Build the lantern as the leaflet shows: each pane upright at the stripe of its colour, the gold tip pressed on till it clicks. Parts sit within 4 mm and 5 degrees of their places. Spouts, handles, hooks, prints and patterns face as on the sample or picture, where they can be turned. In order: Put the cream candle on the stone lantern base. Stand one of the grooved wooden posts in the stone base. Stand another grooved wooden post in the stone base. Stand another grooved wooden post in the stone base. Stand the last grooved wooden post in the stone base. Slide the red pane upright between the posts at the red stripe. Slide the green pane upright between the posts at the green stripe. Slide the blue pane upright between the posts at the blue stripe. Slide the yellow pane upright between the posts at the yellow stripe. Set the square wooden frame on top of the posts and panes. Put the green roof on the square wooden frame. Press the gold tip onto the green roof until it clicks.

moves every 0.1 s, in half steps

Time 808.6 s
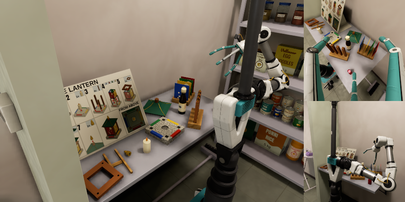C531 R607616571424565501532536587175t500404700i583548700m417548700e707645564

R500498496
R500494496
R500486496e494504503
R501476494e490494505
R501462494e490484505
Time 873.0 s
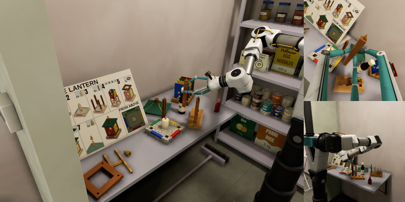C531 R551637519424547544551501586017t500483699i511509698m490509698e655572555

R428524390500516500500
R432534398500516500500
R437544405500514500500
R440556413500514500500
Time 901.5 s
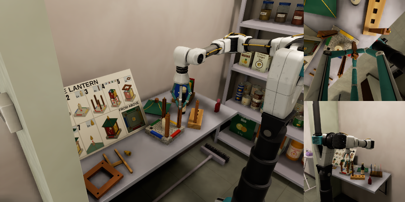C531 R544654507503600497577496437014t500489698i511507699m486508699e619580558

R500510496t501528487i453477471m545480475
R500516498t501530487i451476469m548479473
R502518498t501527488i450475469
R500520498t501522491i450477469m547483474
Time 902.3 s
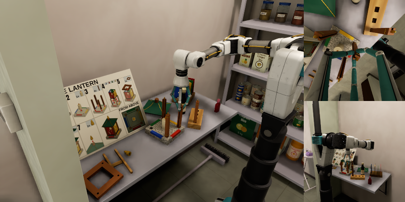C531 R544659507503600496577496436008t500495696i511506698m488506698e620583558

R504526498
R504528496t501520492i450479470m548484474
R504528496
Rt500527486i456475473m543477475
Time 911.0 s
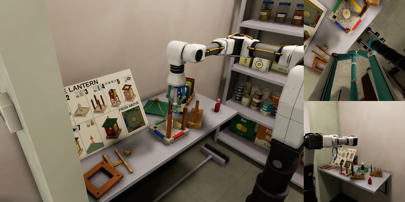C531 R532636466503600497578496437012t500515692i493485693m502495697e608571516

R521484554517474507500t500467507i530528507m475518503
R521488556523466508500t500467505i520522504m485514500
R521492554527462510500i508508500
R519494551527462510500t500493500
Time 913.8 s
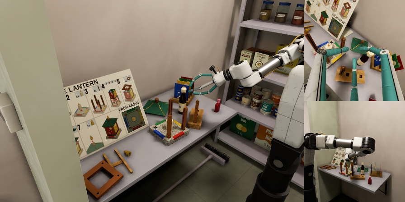C531 R564640528423556531545513588042t500473699i523513699m477514700e703572523

R585524464525462510500e616508433
R586528456521466508500e608508430
R582534452519470506500
R563538462512480503500
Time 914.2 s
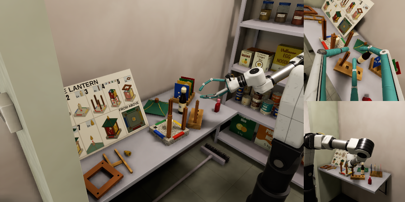C531 R578644521415548522526502597042t500473699i523513699m477514700e721574513

R536538479
R505532491
R484524499
R480512498
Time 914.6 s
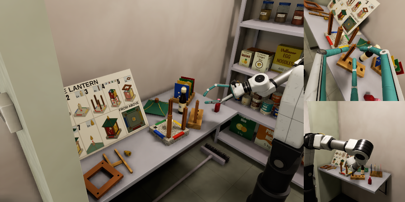C531 R582651519414547519521500598042t500473699i523513699m477514700e722575511

hold
hold
hold
hold
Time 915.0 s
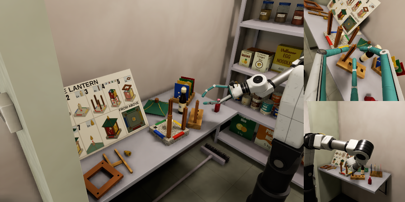C531 R581652519414547519521500598042t500473699i523513699m477514700e721575512

R498496496
R492500497
R480506498
R470514499
R464522501
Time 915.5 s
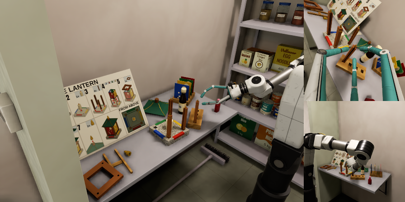C531 R578653519414547519521500598042t500473699i523513699m477514700e718576514

R464526503500500502500
R468524501
R474520500
R480514500
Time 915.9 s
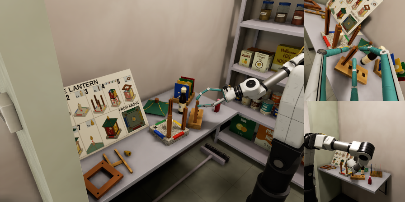C531 R573658521413546519521500598042t500473699i523513699m477514700e712580518

R486510497
hold
hold
R498496496
Rt500502500i498499500m503498500
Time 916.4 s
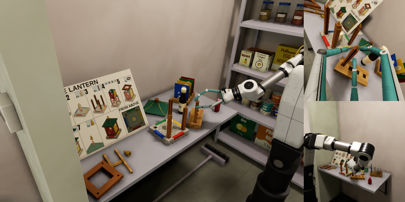C531 R571660521413546519521500598041t500473699i523513699m477514700e710581519

Rt500505500i496498500m505497500
Ri496498500
Rt500505500i496498500m505497500
Rt500505500i496498500m505497500
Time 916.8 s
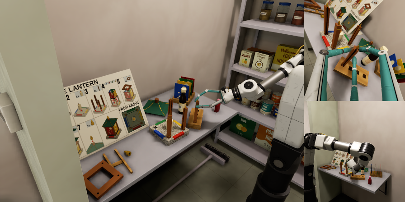C531 R571660521413546519521500598028t500479699i518511699m483510700e709581519

Rt500504500i496497500m505497500
Rt500505500i496497500m505497500
Rt500499500i496497500m500499500
Rt500499500i495497500
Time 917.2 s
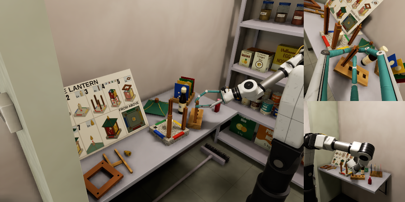C531 R571660521413546519521500598023t500480700i514509700m486509700e709581519

Rm499500499
Ri495497500
Ri495496500
Ri495496499
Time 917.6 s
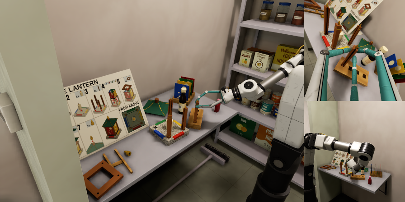C531 R571660521413546519521500598021t500479700i510507701m485509699e709581519

Rt500506498i496496497m505497498
Rt500511497i492494496m510494497
Rt500511497i492493496m510494497
Rm505495498
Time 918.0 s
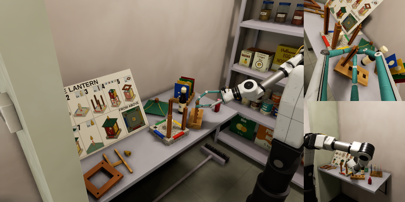C531 R571660521413546519521500598014t500481699i507507699m492507698e710581519

Rt500508498i494491497m502495499
hold
Ri495491497
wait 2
Rt500509497i496490497m501494499
hold
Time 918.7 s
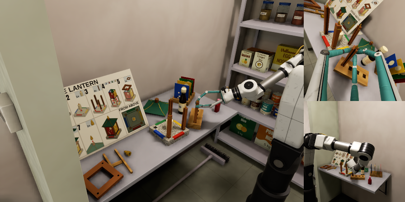C531 R571660521413546519521500598014t500480700i507506699m491506698e710581519

R497494494
hold
hold
R497496494i497491497m500495499
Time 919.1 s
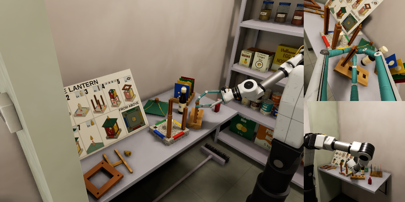C531 R571660521413546519521500598014t500480699i507505699m491506698e709581519

hold
hold
R497480494
R498462496
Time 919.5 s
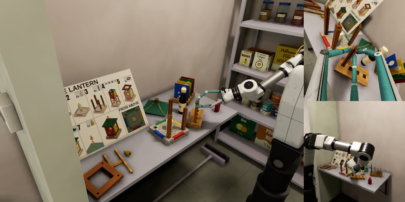C531 R571659521413546519521500598014t500479699i507505699m491505698e709581519

R496448498
R492444503
R480440518500502500500
R465436533500506500500
